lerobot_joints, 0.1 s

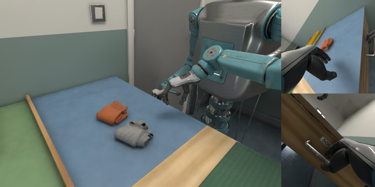R joints -15 17 -20 102 -42 -3 50, 400 -135 697, 54 21 -82, 76 29 58, 30, tips 15 24 124, 21 69 126, 4 69 125. L joints 79 51 -96 138 25 -73 78, 414 124 883, 8 -3 -100, -94 33 -9, 44, tips 15 -17 125, 21 -76 125, 4 -76 125. Torso joints 279. Base. Camera 742 604 1216, -31 -83 -47, -94 34 2
{"right_j1.pos": -15.1, "right_j2.pos": 17.0, "right_j3.pos": -19.9, "right_j4.pos": 102.1, "right_j5.pos": -42.3, "right_j6.pos": -3.0, "right_j7.pos": 50.0, "right_grip.pos": 31, "right_thumb_x.pos": 15.1, "right_thumb_y.pos": 24.4, "right_thumb_z.pos": 124.1, "right_index_x.pos": 21.3, "right_index_y.pos": 69.0, "right_index_z.pos": 125.6, "right_middle_x.pos": 3.8, "right_middle_y.pos": 68.9, "right_middle_z.pos": 125.5, "left_j1.pos": 78.6, "left_j2.pos": 50.6, "left_j3.pos": -95.8, "left_j4.pos": 137.9, "left_j5.pos": 24.5, "left_j6.pos": -72.9, "left_j7.pos": 77.7, "left_grip.pos": 46, "left_thumb_x.pos": 15.0, "left_thumb_y.pos": -17.4, "left_thumb_z.pos": 124.8, "left_index_x.pos": 21.2, "left_index_y.pos": -76.0, "left_index_z.pos": 125.3, "left_middle_x.pos": 4.1, "left_middle_y.pos": -76.5, "left_middle_z.pos": 125.4, "t1.pos": 278.8, "forward.pos": 0.0, "left.pos": 0.0, "turn_left.pos": 0.0}

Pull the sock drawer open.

{"right_j1.pos": -14.1, "right_j2.pos": 15.8, "right_j3.pos": -19.4, "right_j4.pos": 99.9, "right_j5.pos": -42.6, "right_j6.pos": -1.7, "right_j7.pos": 49.7, "right_grip.pos": 31, "right_thumb_x.pos": 15.2, "right_thumb_y.pos": 24.1, "right_thumb_z.pos": 124.1, "right_index_x.pos": 21.2, "right_index_y.pos": 69.4, "right_index_z.pos": 125.4, "right_middle_x.pos": 3.8, "right_middle_y.pos": 68.5, "right_middle_z.pos": 124.9, "left_j1.pos": 78.6, "left_j2.pos": 50.6, "left_j3.pos": -95.8, "left_j4.pos": 137.9, "left_j5.pos": 24.5, "left_j6.pos": -72.8, "left_j7.pos": 77.7, "left_grip.pos": 46, "left_thumb_x.pos": 15.0, "left_thumb_y.pos": -17.5, "left_thumb_z.pos": 124.8, "left_index_x.pos": 21.2, "left_index_y.pos": -76.1, "left_index_z.pos": 125.3, "left_middle_x.pos": 4.2, "left_middle_y.pos": -76.6, "left_middle_z.pos": 125.4, "t1.pos": 278.8, "forward.pos": 0.1, "left.pos": 0.2, "turn_left.pos": 0.0}
